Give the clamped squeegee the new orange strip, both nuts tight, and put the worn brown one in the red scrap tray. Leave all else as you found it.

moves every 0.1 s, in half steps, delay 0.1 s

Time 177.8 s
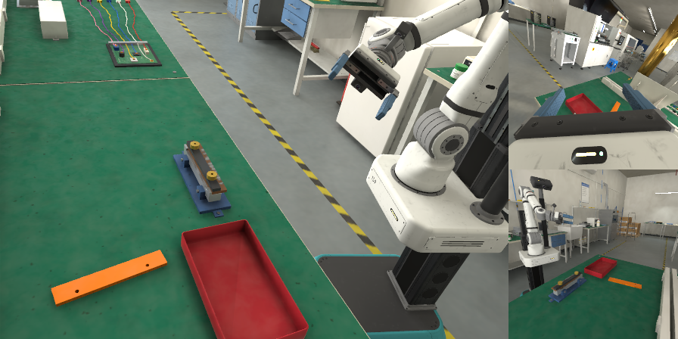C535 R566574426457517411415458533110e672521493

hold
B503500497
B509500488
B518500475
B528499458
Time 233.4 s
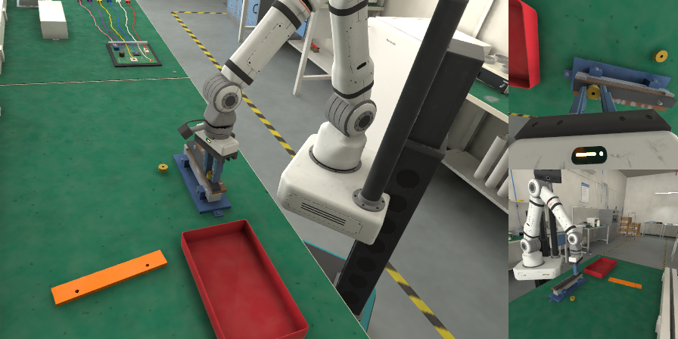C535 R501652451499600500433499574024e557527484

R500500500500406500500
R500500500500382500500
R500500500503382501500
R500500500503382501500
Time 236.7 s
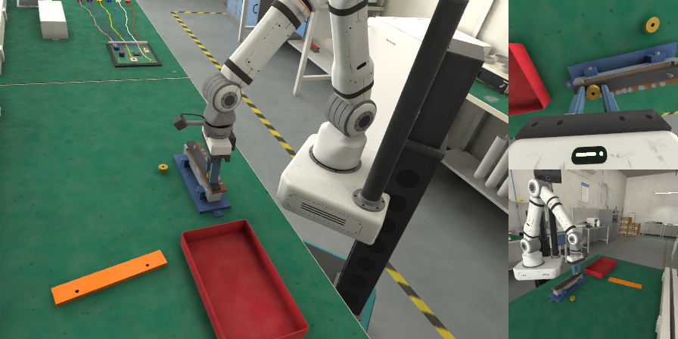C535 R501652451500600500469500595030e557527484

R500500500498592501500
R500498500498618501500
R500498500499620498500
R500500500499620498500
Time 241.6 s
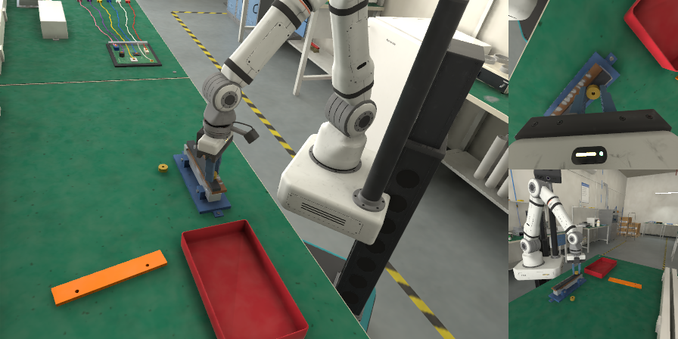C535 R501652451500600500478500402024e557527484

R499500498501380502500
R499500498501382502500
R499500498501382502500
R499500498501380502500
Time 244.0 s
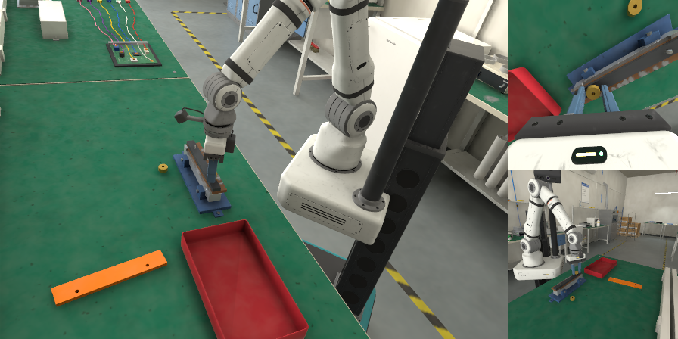C535 R501652451499600500509500600030e557527484

R500500500499620498500
R500498500499620498500
R500500500500618500500
R500500500498618501500
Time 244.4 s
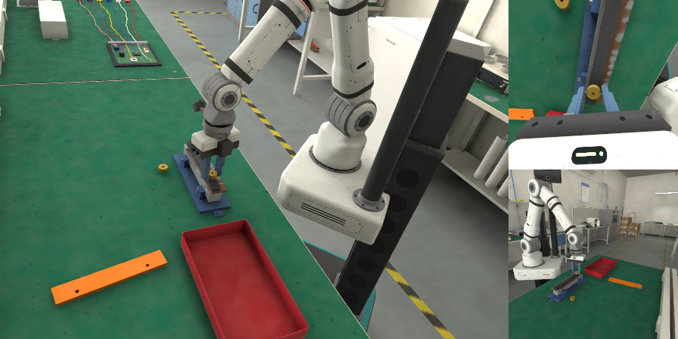C535 R501652451500600500581500559030e557527484

R500500500498620501500
R500498500499620498500
R502500499499620498500
R500500500499618498500
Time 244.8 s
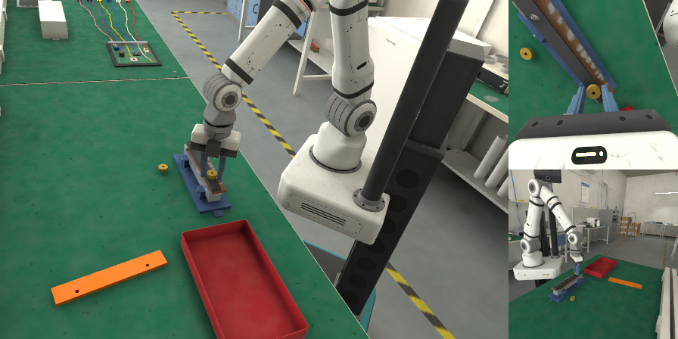C535 R501652451500600500598500480030e557527484

R500500500497618499500
R500500500497620499500
R500500500499620498500
R500498500499618498500
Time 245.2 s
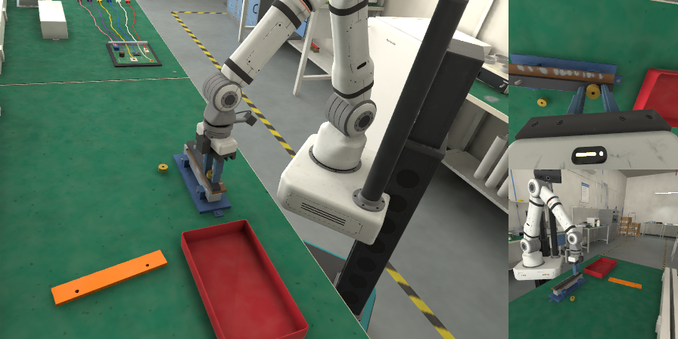C535 R501652451500600500551500414030e557527484

R500500500500618500500
R501500502500620500500
R500500500499620498500
R500500500497620499500
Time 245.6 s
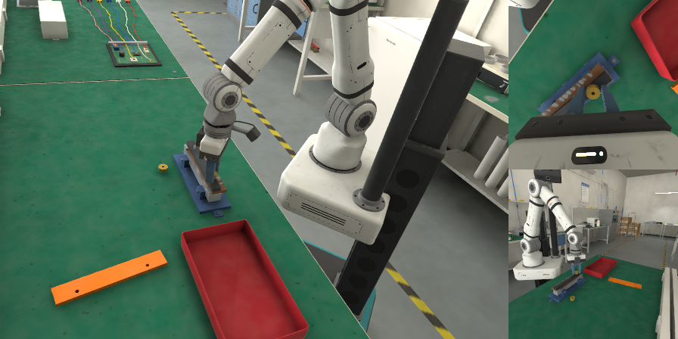C535 R501652451500600500470500404030e557527484

R500500500498618501500
R502498499500618500500
R500498500499620498500
R500500500497620499500
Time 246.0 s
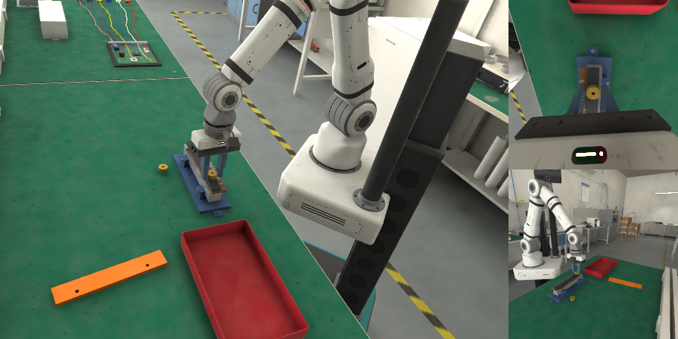C535 R501652451500600500409500458030e557527484

R500500500498620501500
R500500500500618500500
R500500500499618498500
R500500500499612498500
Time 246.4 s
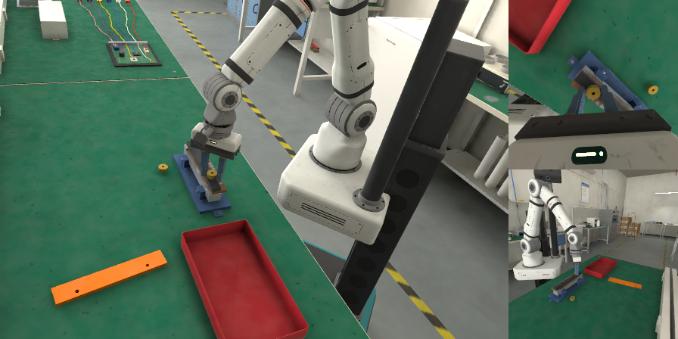C535 R501652451500600500408500539030e557527484

R500500500500574500500
hold
hold
R500498500500500500469
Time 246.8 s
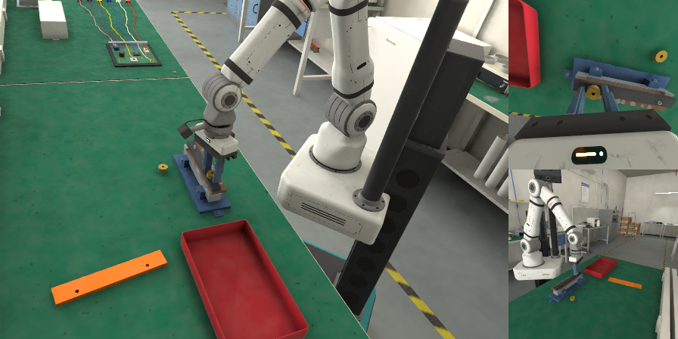C535 R501652451500600500433500574030e557527484

hold
hold
hold
hold
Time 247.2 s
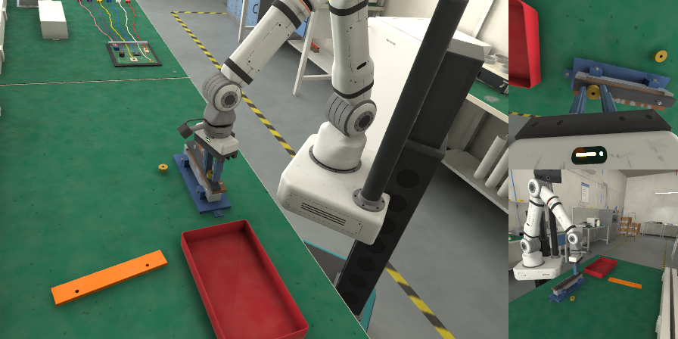C535 R501652451500600500433500574025e557527484

hold
R500500500500454500500
R500500500500406500500
R500500500501382502500
R500500500501382502500
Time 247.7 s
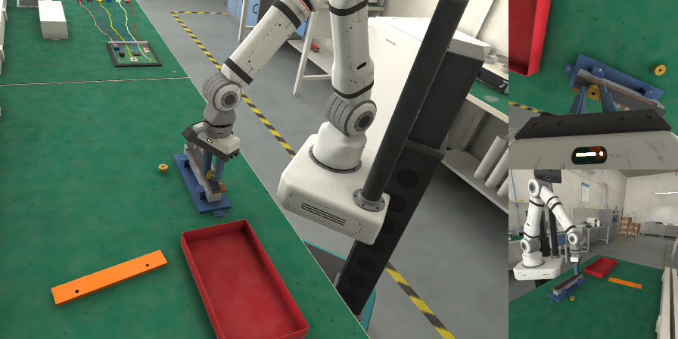C535 R501652451500600500413500550025e557527484

R500500500501382502500
R500498500501380502500
R500498500501380502500
R500498500501380502500
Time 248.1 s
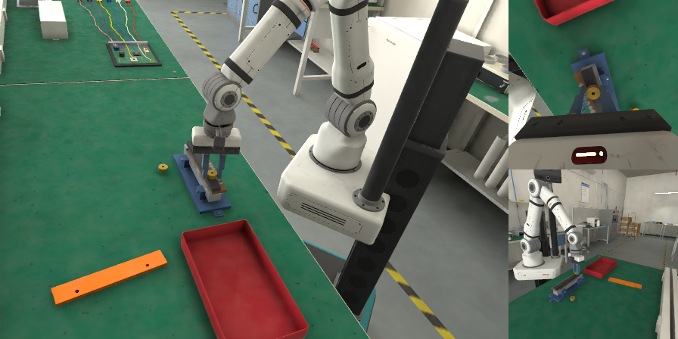C535 R501652451500600500405500470025e557527484

R498498501501380502500
R498498501501380502500
R498498501501382502500
R498498501500382504500
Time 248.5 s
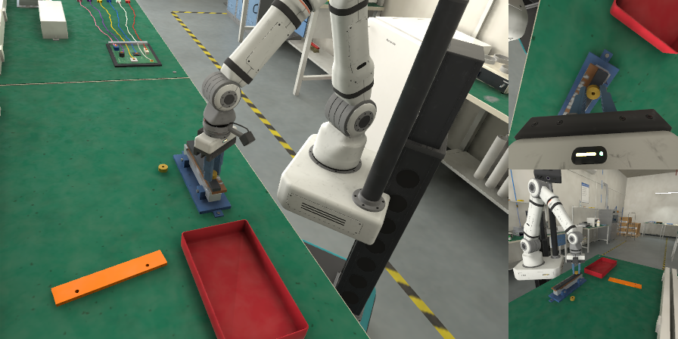C535 R501652451501600500459500409025e557527484

R498498501500380504500
R497498499501380502500
R499496498501380502500
R499496498501382502500
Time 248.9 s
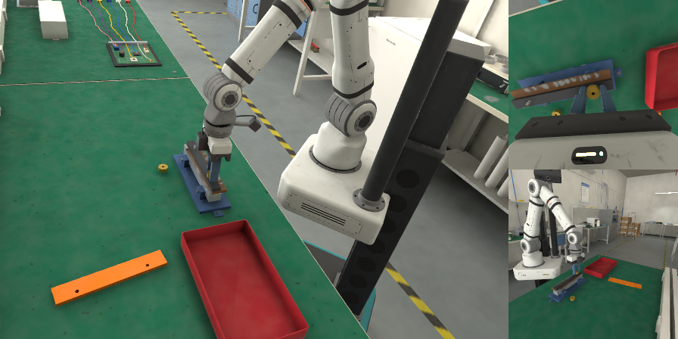C535 R501652451500600500540500408025e557527484

R499496498501382502500
R499496498501380502500
R499496498501380502500
R499496498502380504500
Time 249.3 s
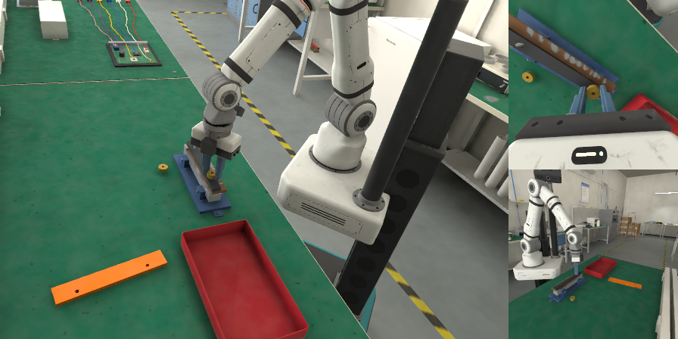C535 R501652451500600500595499468025e557527484

R499496498502380504500
R499496498502380504500
R499496498501382502500
R499496498499382503500
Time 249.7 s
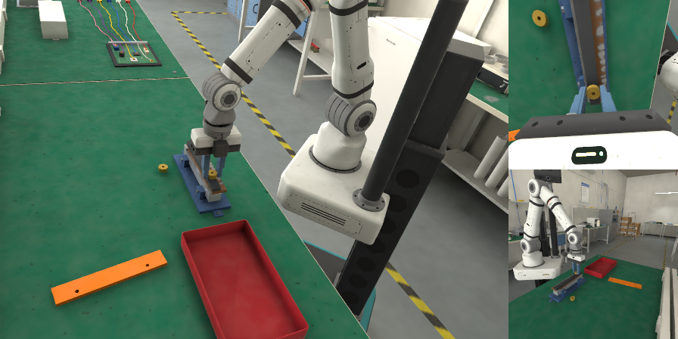C535 R501652451500600500587500549025e557527484

R499494498499380503500
R500494500501380502500
R502496499501380502500
R502500499500388500500
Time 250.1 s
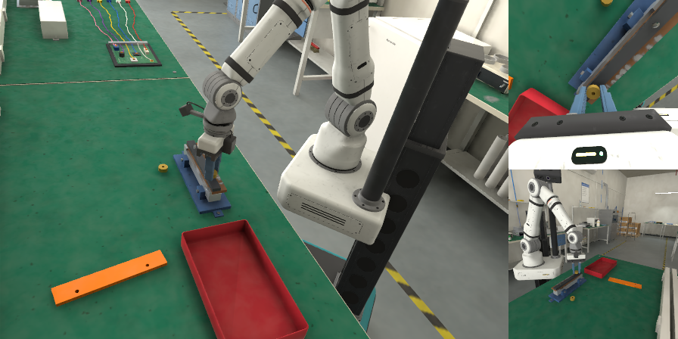C535 R501651451499600500522500598025e558526484

R500500500500428500500
R500500500500472500500
hold
hold
